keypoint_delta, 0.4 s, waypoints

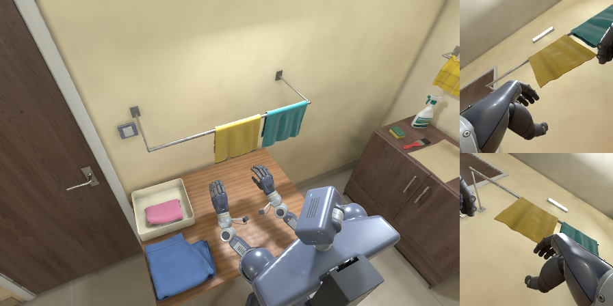R 126 1117 927, -58 11 81, -5 -99 10, 52, tips 15 13 124, 21 80 125, 4 80 125, -12 80 122, -28 83 109. L -55 1117 840, -27 11 96, 5 99 -10, 52, tips 15 -13 124, 21 -80 125, 4 -80 125, -13 -81 121, -28 -83 110. Base. Camera 2159, 0 72 70, 100 0 0

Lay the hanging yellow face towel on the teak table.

R512485531489394518519393457t500500500i500500500r500500500l500500500 L513485534490395519519394459t500500500i500500500r500500500l500500500 B500500500
